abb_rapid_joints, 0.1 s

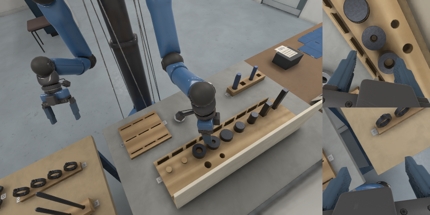R joints 11 -12 142 6 -100 -9, 416 -261 205, 50 0 -87, 0 -100 0, 94. L joints 7 25 91 -10 -110 57, 582 316 157, 8 18 -98, 93 -37 1, 64. Torso joints 781. Base. Camera 886 148 760, -62 0 -79, 15 98 -11
T_ROB_R: MoveAbsJ [11.5,-11.9,141.8,5.8,-100.4,-8.9], vmax, fine, tool0;
T_ROB_R: g_MoveTo 94.0;
T_ROB_L: MoveAbsJ [7.1,24.8,90.9,-10.2,-109.5,57.1], vmax, fine, tool0;
T_ROB_L: g_MoveTo 64.4;
Set_torso [781.4];
Set_base [0.0,0.0,0.0];

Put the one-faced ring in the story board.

T_ROB_L: MoveAbsJ [11.1,21.3,98.0,-9.6,-110.6,43.5], vmax, fine, tool0;
T_ROB_L: g_MoveTo 76.4;
Set_base [0.1,0.0,0.0];
